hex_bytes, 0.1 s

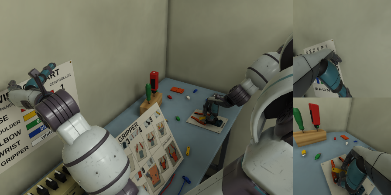R 324 837 1149, -35 93 -6, -13 2 99, 0, tips 24 41 134, 27 69 136, 9 55 83. L -366 372 734, -14 -9 99, 90 -43 9, 119, tips 21 14 152, 30 -130 154, 6 -130 154. Base. Camera 868, 0 52 85, 100 0 0

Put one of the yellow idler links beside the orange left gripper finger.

7F77FD803800800800FEB800800800800800800800800800800800800800800800000800800800800800800800800800800800800
